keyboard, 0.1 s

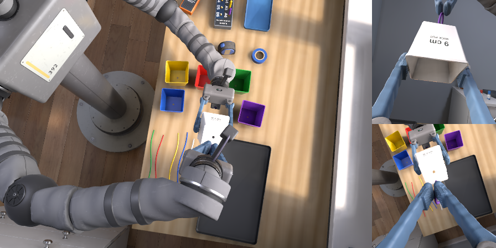R 58 737 56, 14 92 36, 93 0 -36, 2. L 79 888 126, -17 -46 -87, -98 0 18, 83. Camera 1211, 0 99 16, 100 0 0

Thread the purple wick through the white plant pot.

R> z3 L> a1 f9 w3 x9
